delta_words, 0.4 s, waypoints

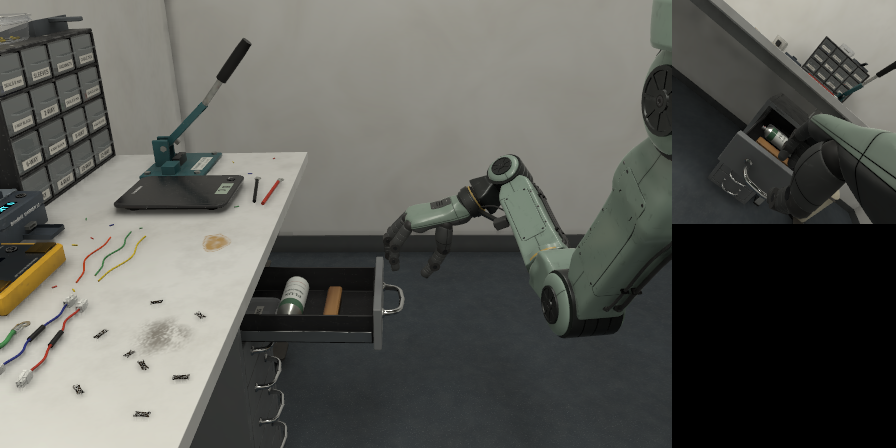R 128 587 1135, -31 95 5, -95 -31 6, 45, tips 19 24 149, 27 88 150, 5 88 149, -16 88 145. Camera 709, -2 40 92, 100 4 0

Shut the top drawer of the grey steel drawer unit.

R right 60 down 55 near 5 tipnear 1 cw 1 tipleft 2 close 1t500499500
